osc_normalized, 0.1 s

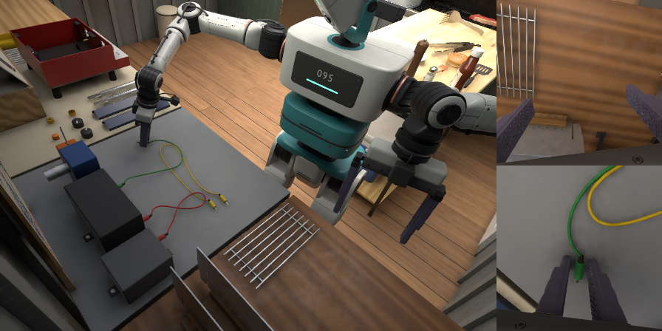R 432 -484 14, 13 -16 -98, 78 63 0, 24. L 424 292 268, 21 4 -98, -17 98 0, 128. Base. Camera 895 289 775, -58 -39 -71, -63 77 9

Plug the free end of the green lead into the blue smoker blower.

[0.000, 0.000, 0.000, 0.000, 0.000, 0.000, 1.00, 0.000, 0.000, 0.000, 0.000, 0.000, 0.000, -1.00, 0.000, 0.000, 0.000]
